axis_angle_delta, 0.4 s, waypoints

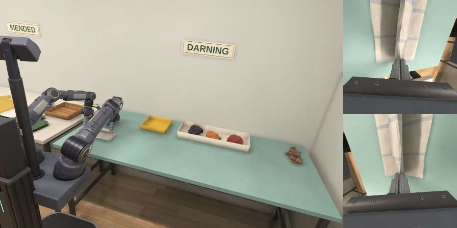R 565 -110 60, -42 0 -91, 91 0 -42, 2. L 569 127 60, -42 -1 -91, -91 0 42, 2. Base. Camera -740 -907 861, 89 23 -40, 28 -96 8

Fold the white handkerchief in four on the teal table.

right position: 1.5 -0.1 -3.0; rotation: 0.11 0.99 0.03 3.2; gripper: 0.4
left position: 1.6 -0.1 -3.0; rotation: 0.04 1.00 0.01 3.2; gripper: 0.3
